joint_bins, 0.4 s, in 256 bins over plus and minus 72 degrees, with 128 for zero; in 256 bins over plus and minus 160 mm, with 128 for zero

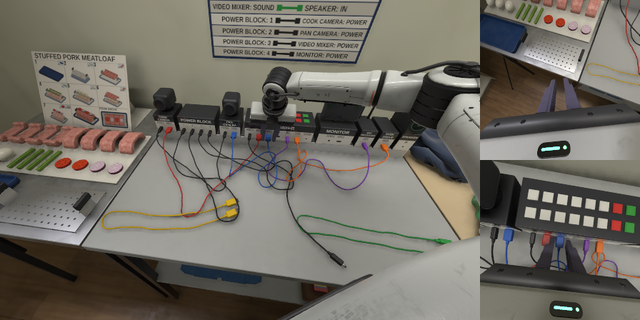R joints 92 44 -102 82 -109 72 72, 621 -331 70, 34 -19 -92, -49 -87 0, 29. L joints 91 86 -84 129 -106 74 45, 452 360 166, 50 0 -87, 0 -100 0, 20. Torso joints 391. Base. Head -22 45. Camera 146 -30 503, 66 -26 -71, -37 -93 0

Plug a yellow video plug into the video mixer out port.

132 131 129 137 128 133 132 55 128 128 128 128 128 128 128 39 128 128 128 128 128 128
